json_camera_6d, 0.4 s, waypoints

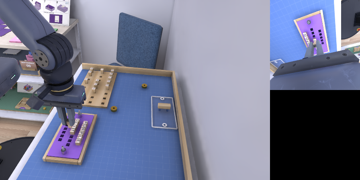R -198 91 568, -6 79 60, -100 -9 3, 12. Base. Camera 518, 5 -80 -60
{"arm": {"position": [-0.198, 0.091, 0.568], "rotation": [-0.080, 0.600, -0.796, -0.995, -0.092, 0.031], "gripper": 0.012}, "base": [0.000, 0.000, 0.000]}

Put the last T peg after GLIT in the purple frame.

{"arm": {"position": [-0.199, 0.109, 0.566], "rotation": [-0.079, 0.596, -0.799, -0.995, -0.091, 0.031], "gripper": 0.000}, "base": [0.000, 0.000, 0.000]}
